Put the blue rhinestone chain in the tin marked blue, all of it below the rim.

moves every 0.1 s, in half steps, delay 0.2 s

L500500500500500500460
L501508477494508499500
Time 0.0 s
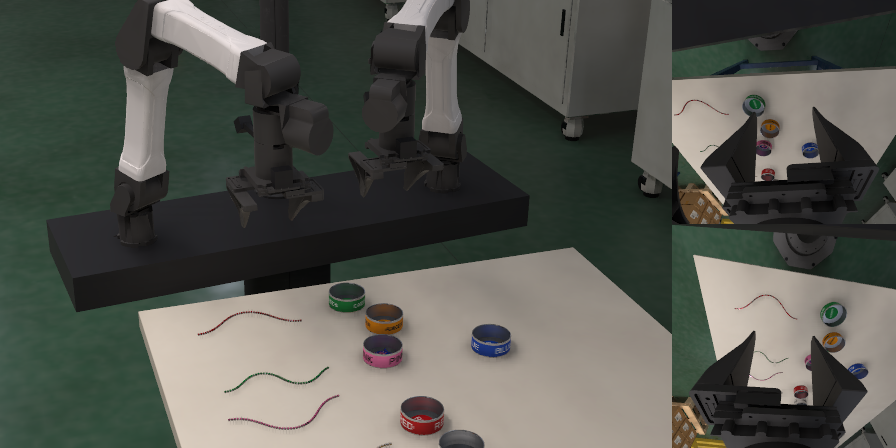C525 R475687649501600500591499540075 L523687680499600500592501538075

L501518443486522498500
L500528407478534496500
L499538374471544496500
L498544347466548497500
L500544334466548497500
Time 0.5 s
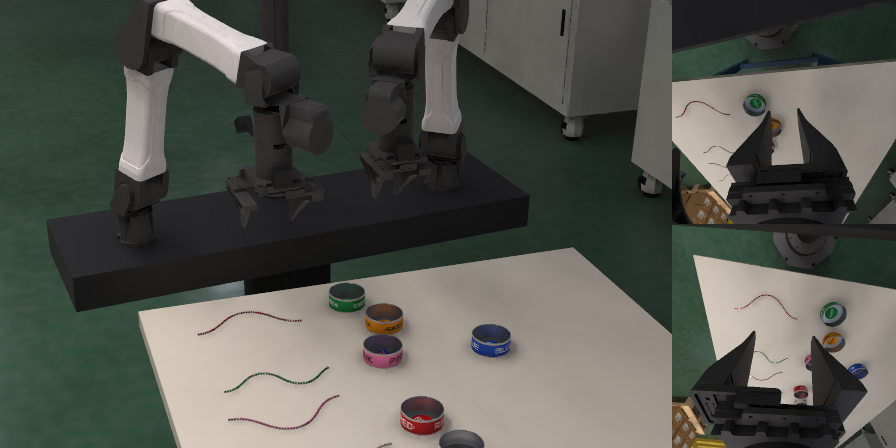C525 R475687649501600500591499540075 L523688677499600498594501533035

L503544327466546497500
L504546321468546496500
L501548324471546496500
L499550327472546498500
L496552327470546499500
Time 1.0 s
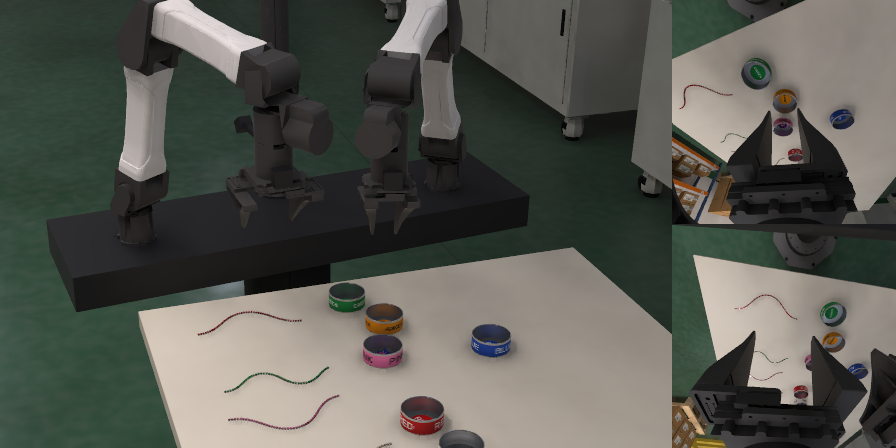C525 R475687649501600500591499540075 L522695653498599483599504511035

L496552320466546500500
L496558327464542501500
L496566344467538501500
L499582384477530502500
L503600432492522499500
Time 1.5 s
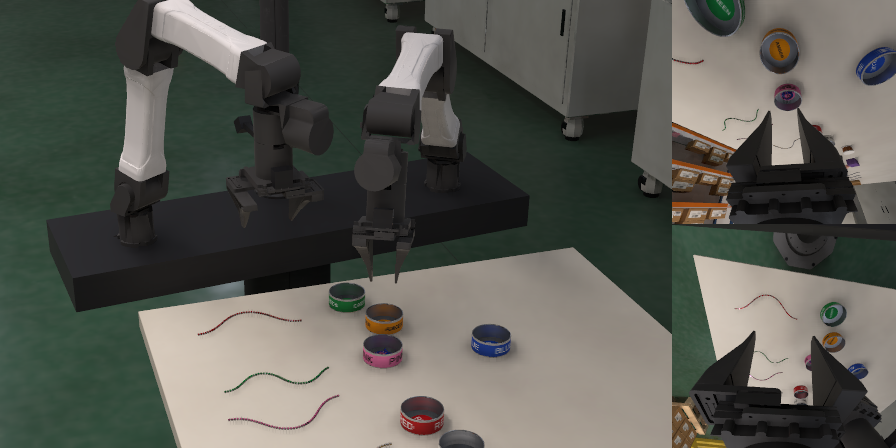C525 R475687649501600500591499540075 L521703627494595469599503489035

L504600468500516497500
L505586487
L504564495
L503544498503504500500
hold
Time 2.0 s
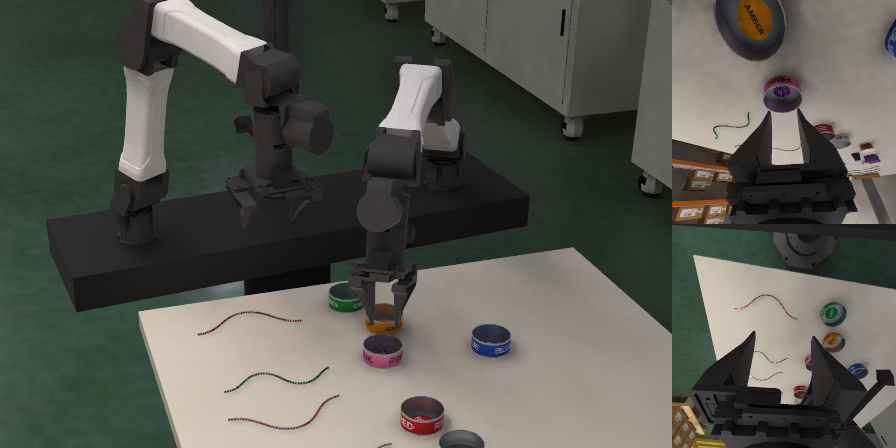C525 R475687649501600500591499540075 L521715617491593465598501479035

hold
L502524496501502502500
L495526489498502501500
L487532482497502502500
L488548486498500501500
L489568495503500500500
L493576500504500499500
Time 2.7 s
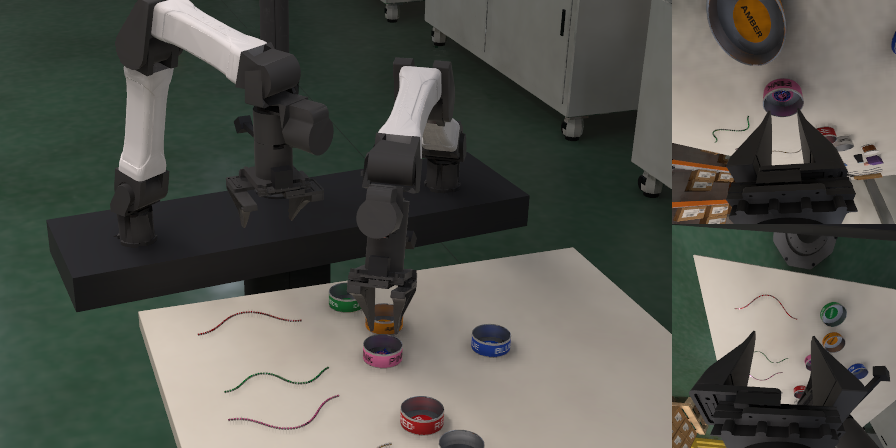C525 R475687649501600500591499540075 L520717617491593465598501478035

L497578502
L497576507507500500500
L499570508
L499562508
L499554508
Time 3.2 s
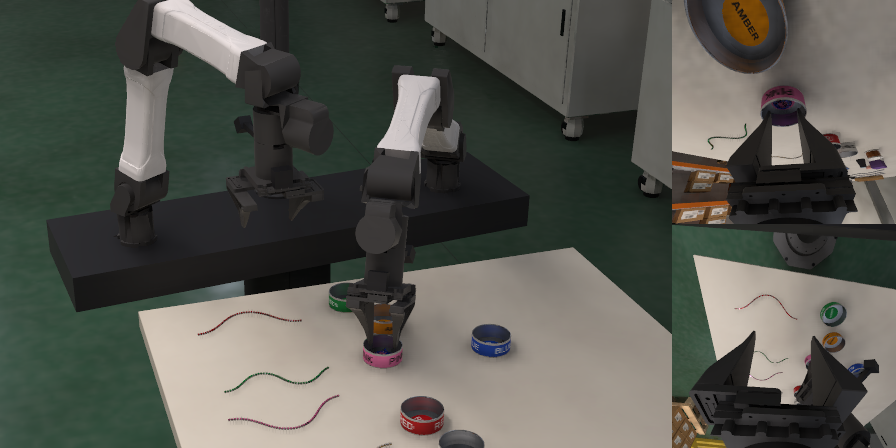C525 R475687649501600500591499540075 L519723616491593465597501478035

L499544506504500499500
hold
hold
L499540506504500499465
hold
hold
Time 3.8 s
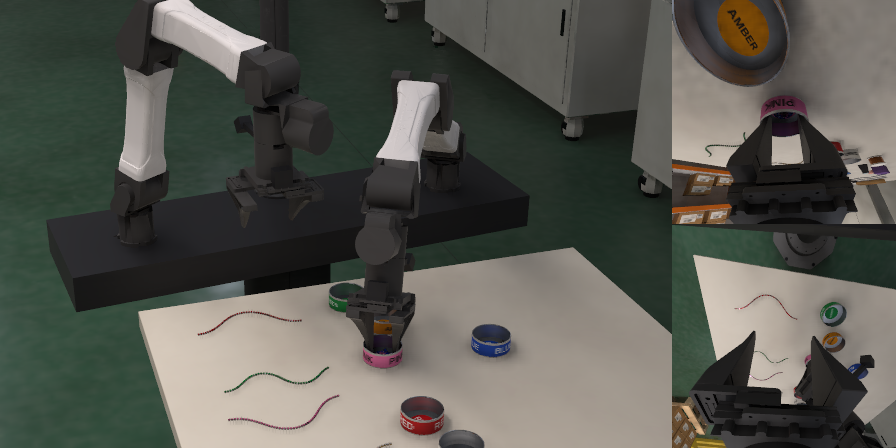C525 R475687649501600500591499540075 L519727616491593465597501478034

hold
hold
hold
hold
hold
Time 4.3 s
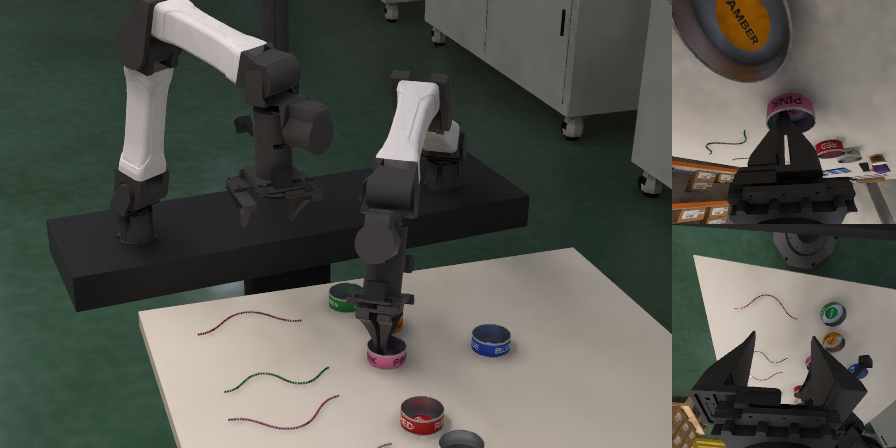C525 R475687649501600500591499540075 L519726615490593464597502477003

L504492512504500499500
L502448510502500499500
L504418509500500500500
L506394508
L511374505496502501500
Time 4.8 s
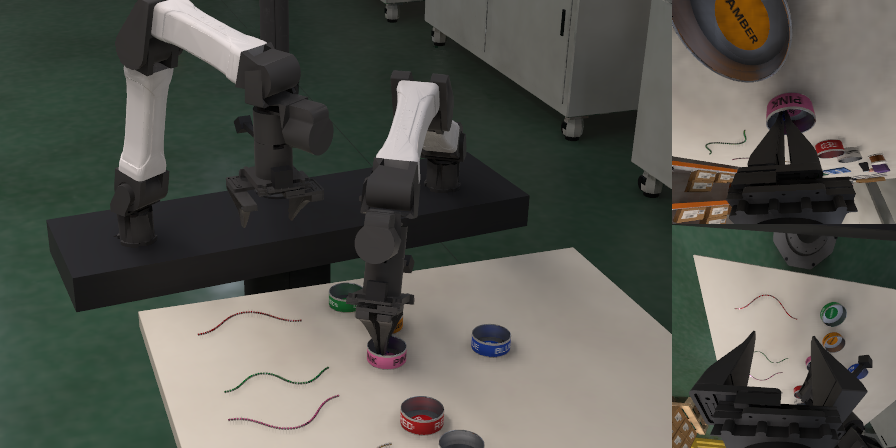C525 R475687649501600500591499540075 L519726615490593464597502478003

L515366497491504504500
L524382503491504504500
L534410513497502502500
L535440515
hold
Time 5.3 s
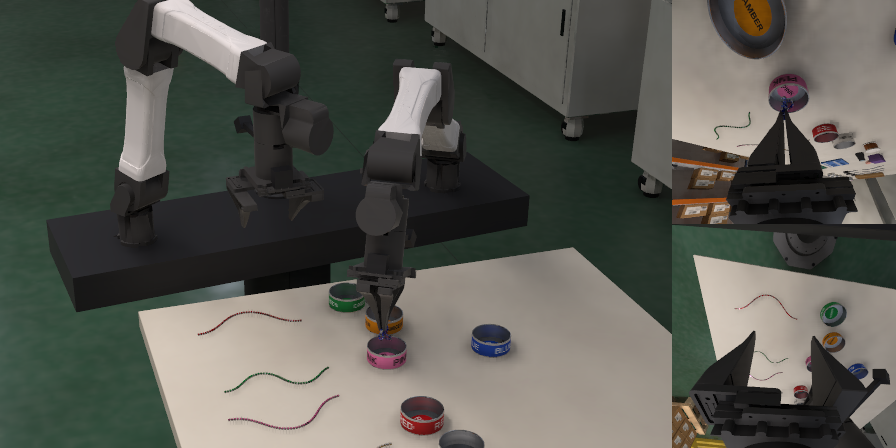C525 R475687649501600500591499540075 L520714616489593464597502477003

L523480516
hold
hold
hold
hold
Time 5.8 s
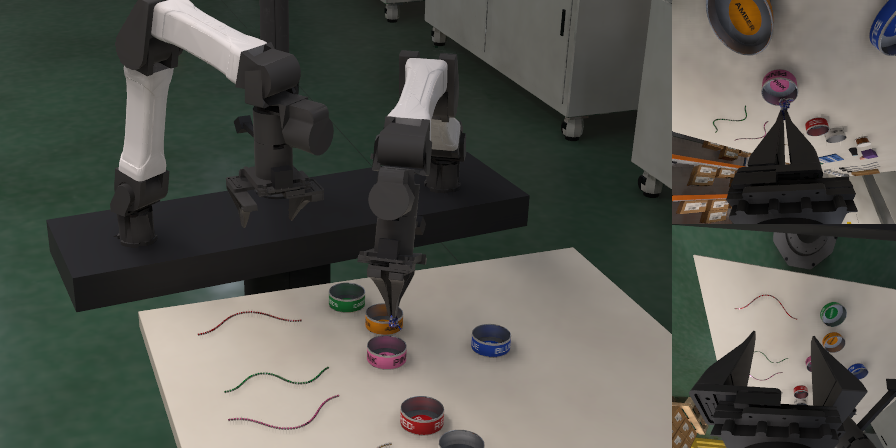C525 R475687649501600500591499540075 L524710617490593464597502478003

hold
hold
L520474501494504502500
L535468495490508502500
L565464496
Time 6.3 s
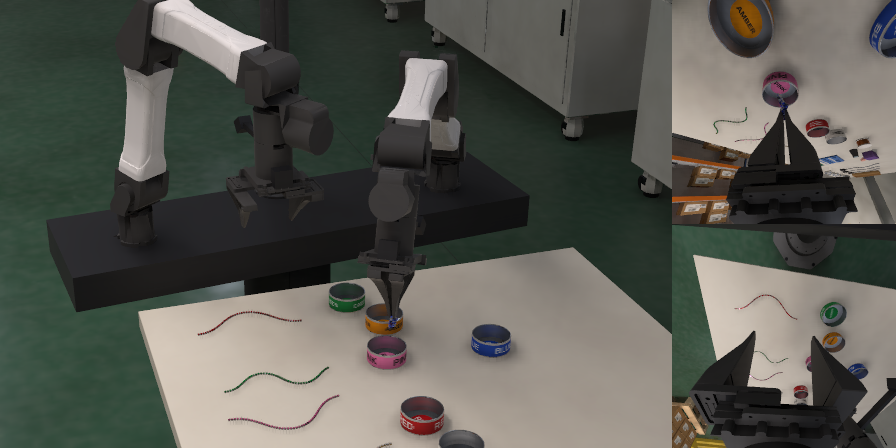C525 R475687649501600500591499540075 L524710617489593465597502477003

L594458495
L619456495485506503500
L634458499
L639468507
L636480512490504502500
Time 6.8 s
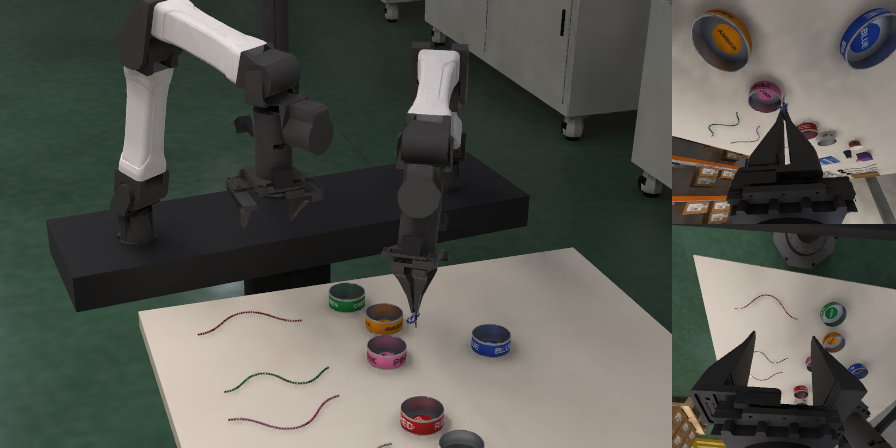C525 R475687649501600500591499540075 L535709619489593465597503476003

L621488513491504501500
L604494512493504500500
L579494508493504500500
L556490503493504500500
L535484497491504501500
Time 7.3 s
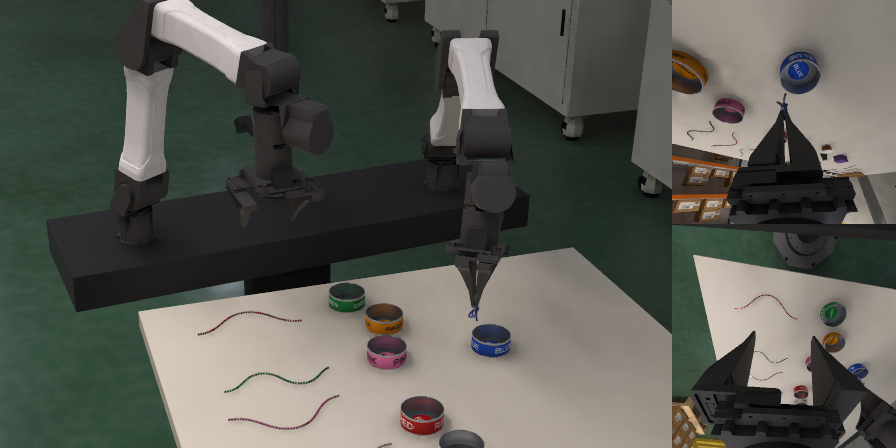C525 R475687649501600500591499540075 L557710622490593465598503478003

L518478495
hold
hold
hold
hold
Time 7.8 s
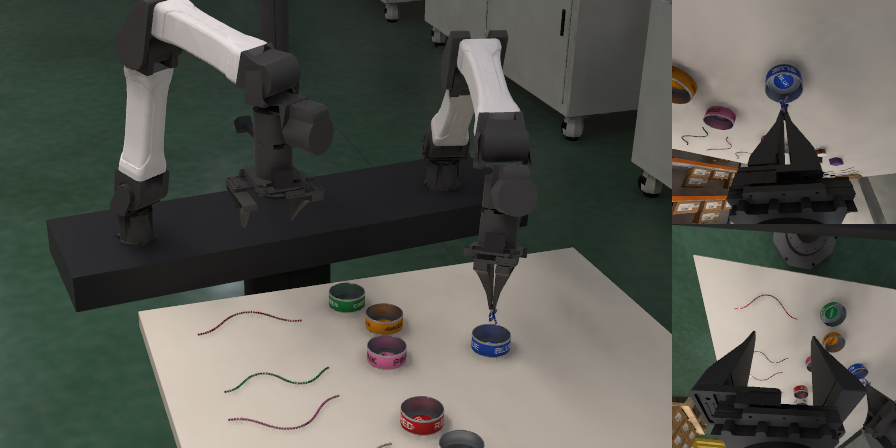C525 R475687649501600500591499540075 L562711623489593465597503478003

hold
L505484494
L505516489496500501500
L507550485497500500500
L506576488500500500500
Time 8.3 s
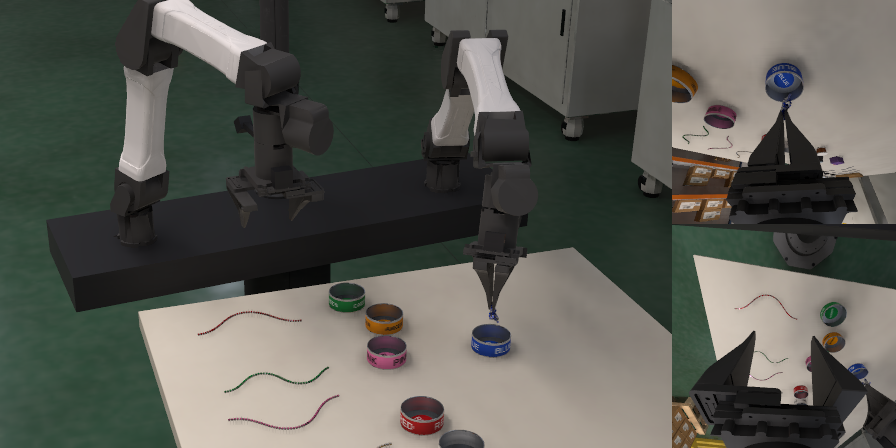C525 R475687649501600500591499540075 L562711623489593465597503477003

L505596494503500500500
L503610505507500500500
L505612514510500500500
L504594517
L504570509506500501500
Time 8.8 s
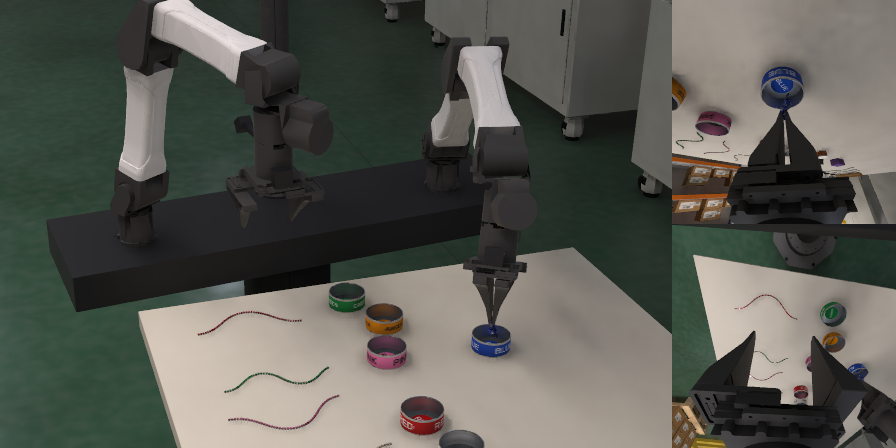C525 R475687649501600500591499540075 L562719622489593464597503477003

hold
L506534498
hold
hold
hold
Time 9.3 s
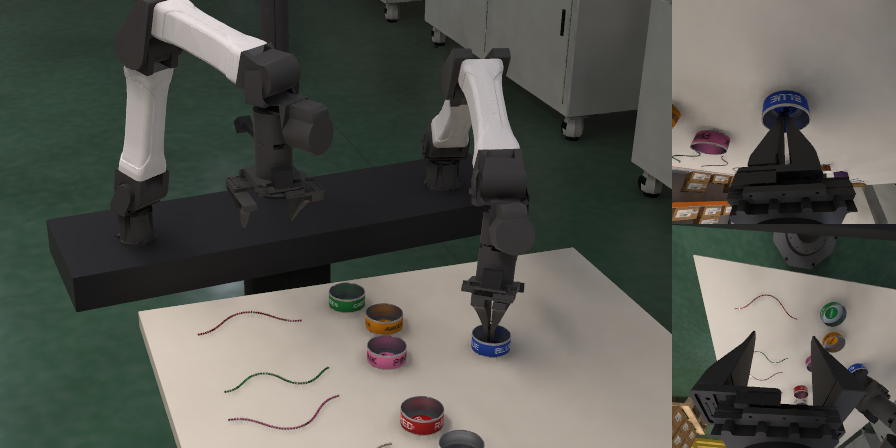C525 R475687649501600500591499540075 L562726623489593466597504477003

L505528507503500500517
hold
hold
hold
L504516509
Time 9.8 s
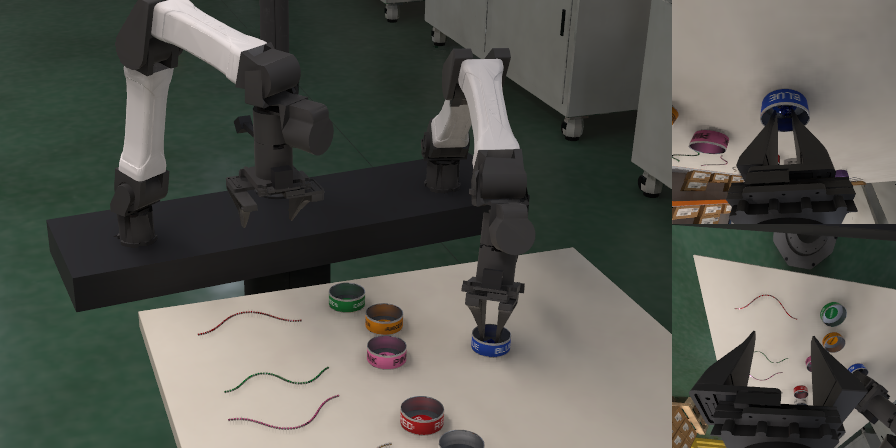C525 R475687649501600500591499540075 L562726623489593465597503477020

L505476514
L503434518506500501500
L501400522
L501368522
L502334503497500500500
L503322490490500500540
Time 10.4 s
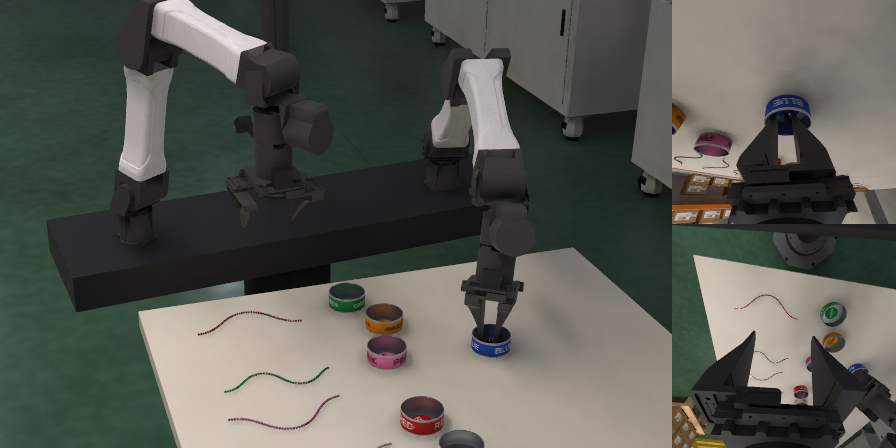C525 R475687649501600500591499540075 L562726625488594469597504477020

L504342485487500499540
L503378490492500499540
L502420503497500500528
hold
hold
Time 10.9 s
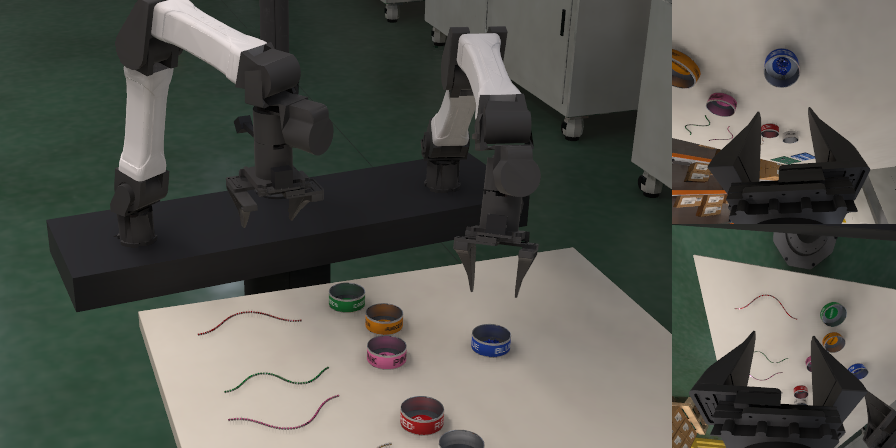C525 R475687649501600500591499540075 L562702621489592463597503477074

hold
hold
hold
hold
hold
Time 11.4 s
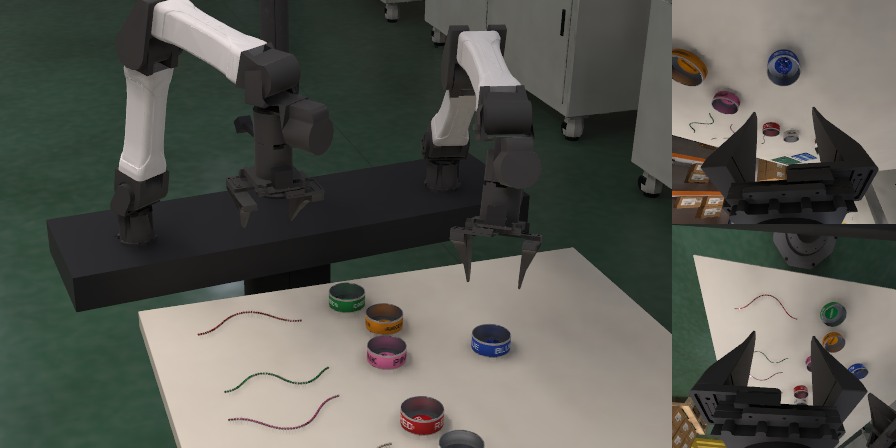C525 R475687649501600500591499540075 L562700623489593465597503477075

hold
hold
hold
hold
hold
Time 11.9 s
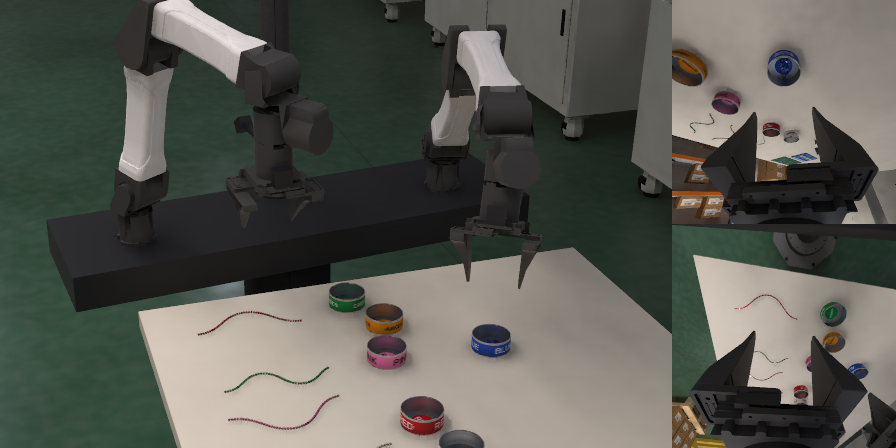C525 R475687649501600500591499540075 L562700623489593466597503477075

hold
hold
hold
hold
hold
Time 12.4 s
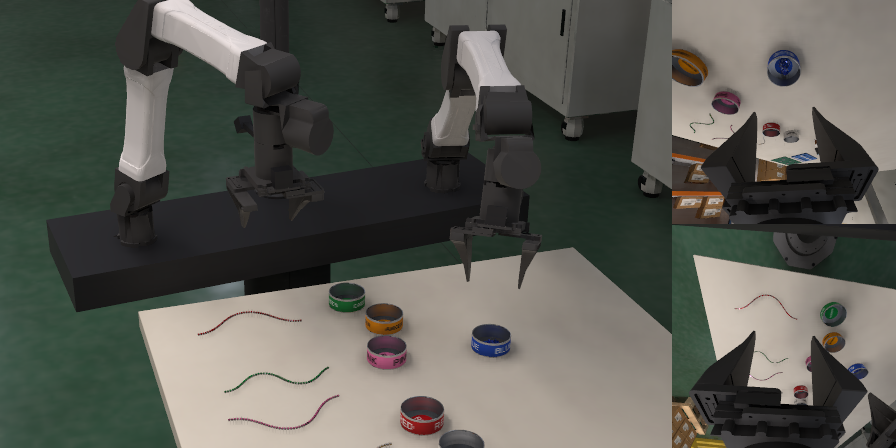C525 R475687649501600500591499540075 L562700623489593466597503477075

done
